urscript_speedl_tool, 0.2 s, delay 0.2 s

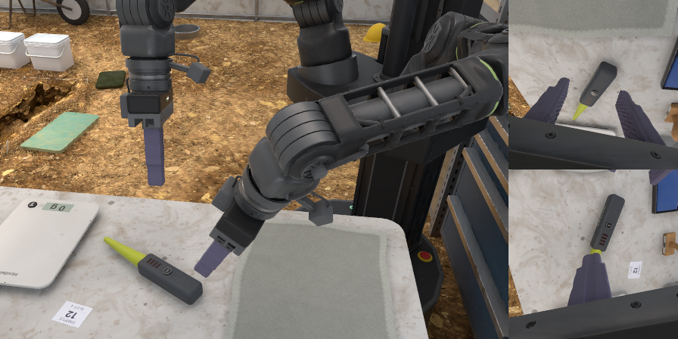R -161 412 567, -2 96 -28, 1 -28 -96, 0. L -57 467 458, -42 87 24, -40 6 -92, 64. Camera 1319, 0 57 82, 100 0 0

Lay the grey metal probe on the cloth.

speedl(in_tool([0.028, 0.050, 0.083, -0.11, -0.05, 0.22]), a=5) # right
rq_move(255) # right
speedl(in_tool([0.006, 0.027, 0.101, 0.11, -0.13, 0.34]), a=5) # left
rq_move(107) # left
